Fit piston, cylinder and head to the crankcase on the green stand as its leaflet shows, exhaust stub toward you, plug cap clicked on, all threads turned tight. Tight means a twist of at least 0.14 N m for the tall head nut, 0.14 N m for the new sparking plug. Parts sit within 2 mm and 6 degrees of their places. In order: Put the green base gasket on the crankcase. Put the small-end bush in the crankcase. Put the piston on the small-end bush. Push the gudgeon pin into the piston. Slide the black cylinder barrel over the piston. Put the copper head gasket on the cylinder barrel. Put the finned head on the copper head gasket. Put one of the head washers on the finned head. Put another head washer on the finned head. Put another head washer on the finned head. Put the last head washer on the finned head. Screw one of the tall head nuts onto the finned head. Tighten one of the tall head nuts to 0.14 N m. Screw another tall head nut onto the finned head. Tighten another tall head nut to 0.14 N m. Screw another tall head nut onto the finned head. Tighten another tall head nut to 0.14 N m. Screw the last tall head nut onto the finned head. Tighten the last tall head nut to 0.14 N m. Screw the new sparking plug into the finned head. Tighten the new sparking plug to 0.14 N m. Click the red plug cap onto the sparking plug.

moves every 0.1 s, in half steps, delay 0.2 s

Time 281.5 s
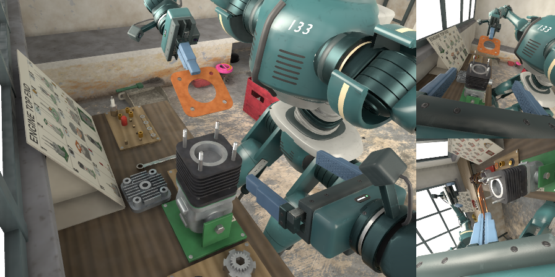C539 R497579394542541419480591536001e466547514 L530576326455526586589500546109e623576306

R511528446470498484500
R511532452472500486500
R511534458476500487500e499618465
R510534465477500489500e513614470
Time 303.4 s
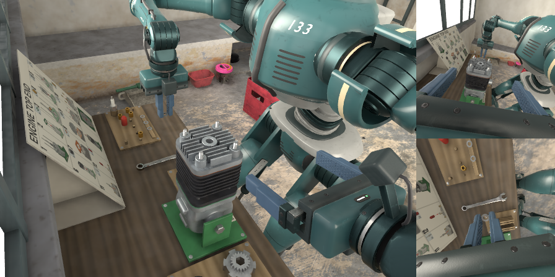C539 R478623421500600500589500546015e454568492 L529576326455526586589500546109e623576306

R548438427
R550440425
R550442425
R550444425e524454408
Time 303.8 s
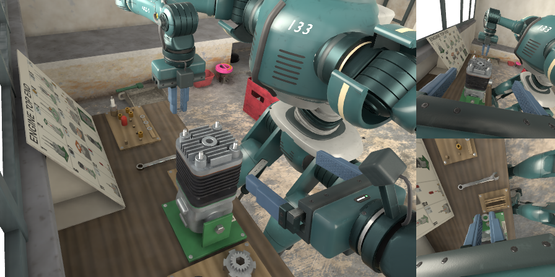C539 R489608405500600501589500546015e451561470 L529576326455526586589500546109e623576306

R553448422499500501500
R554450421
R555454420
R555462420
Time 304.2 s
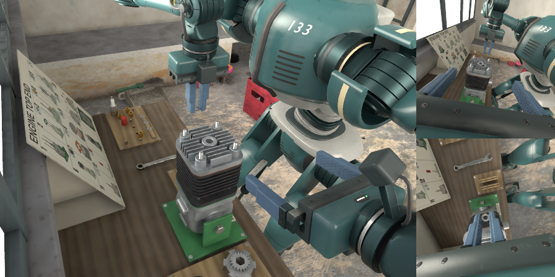C539 R500596388500600501589500546015e456551448 L529576326455526586589500546109e623577306

R557474418
R554490421
R537514444
R520532469
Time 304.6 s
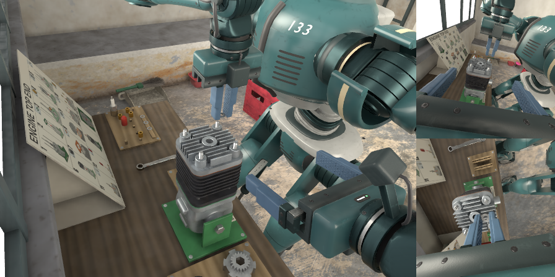C539 R513587370500600501589500546015e468545428 L529576326455526586589500546109e623577306

R507524487
hold
hold
hold
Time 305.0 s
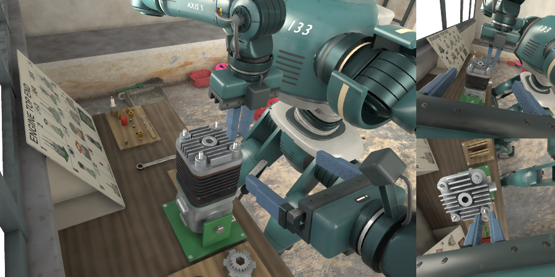C539 R519591361500600500589500546015e473547421 L529576326455526586589500546109e623577306

R500514500500500497500
R500528500
R500530500e496510501
R500524500
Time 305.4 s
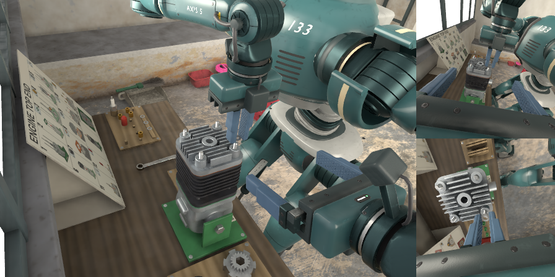C539 R519593361501600500589499546015e473548421 L530576326455526586589500546109e623577306

R501514501
hold
R500500500
R500500500501500499500
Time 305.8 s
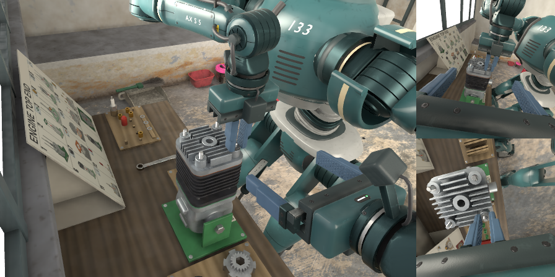C539 R519598361501600500589499546015e472550421 L529576326455526586589500546109e623577306

hold
R500500500500500500510
R500500500500500500506
hold
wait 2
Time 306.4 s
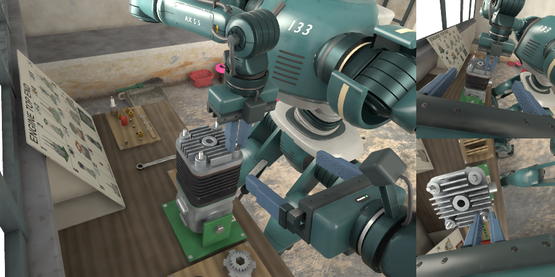C539 R519598361501600501589498546015e472550421 L530576326455526586589500546109e623577306

hold
hold
hold
R500496500
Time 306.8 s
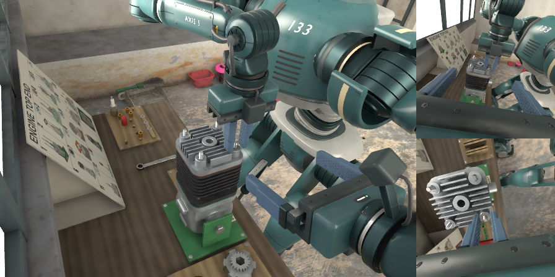C539 R519598361501600501589498546021e472550421 L530576326455526586589500546109e623577306

R499478501
R493460507
R480454528
R465460552499500501504
R452482571
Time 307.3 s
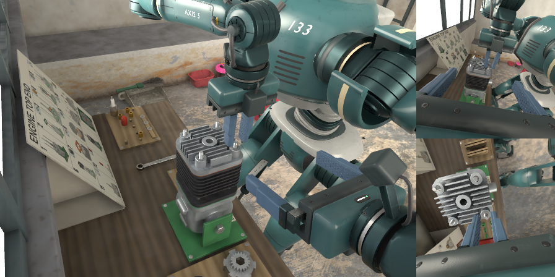C539 R518593362502600501589498546021e472548422 L530576326455526586589500546109e623577306

R445506580e446508579
R443524582e447516586
R445532583
R446536582
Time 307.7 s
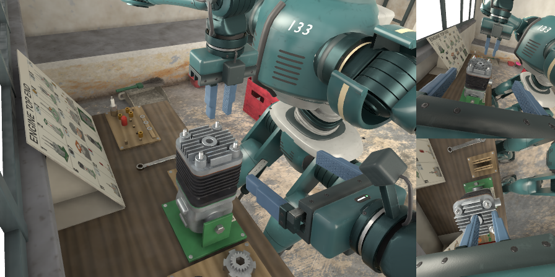C539 R508589377501600499589499546025e462547436 L530576326455526586589500546109e623577306

R446542582
R447544578
R447546578
R449550576
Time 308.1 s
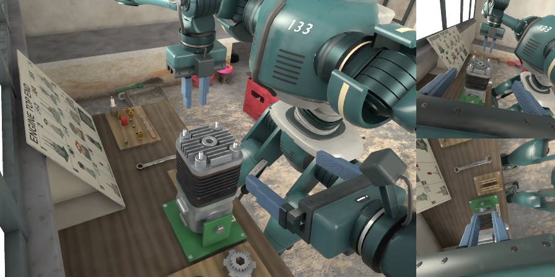C539 R496597395501600499589499546025e453554457 L530576326455526586589500546109e623576306

R450552575
R452552576
R453554575e520524599
R453558572
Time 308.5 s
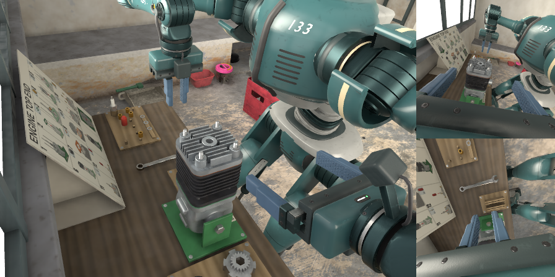C539 R485608412501600499589499546025e452562480 L530576326455526586589500546109e623576306

R453558569
R455562568
R457564568501500501500
R459568566
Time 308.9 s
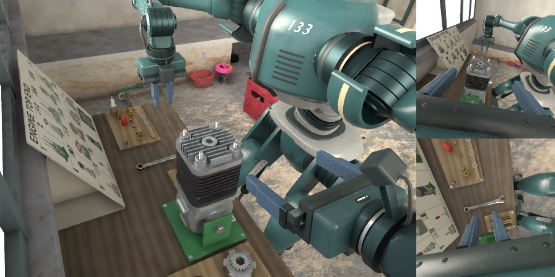C539 R474620428501600499589499546025e457568502 L530576326455526586589500546109e623576306

R459572561
R465576552
R473576544
R483562528
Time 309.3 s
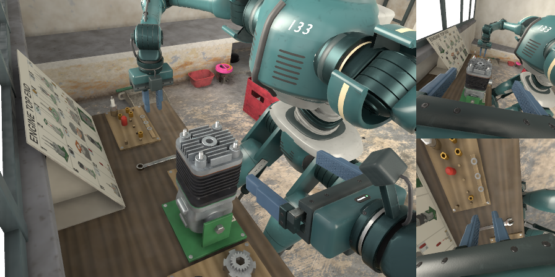C539 R465636442500600500589500546025e467573518 L530576326455526586589500546109e623576306

R490548516
R496526504
R499508501
R500500500
